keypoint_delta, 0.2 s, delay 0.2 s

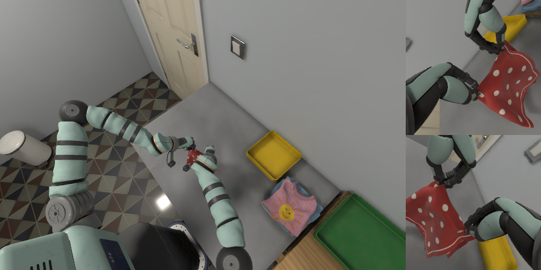R -53 804 314, 1 100 3, 22 -3 98, 0, tips 13 36 103, 19 44 105, 4 44 104. L -144 804 362, 6 100 5, -82 8 -56, 0, tips 13 -42 102, 18 -48 106, 3 -37 101. Base. Camera 983, -10 88 47, 99 11 0

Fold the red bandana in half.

R500493500501501500501501500t504523488i497485493m500494496 L501493500499501500499501500t503481489i499521490m500501499
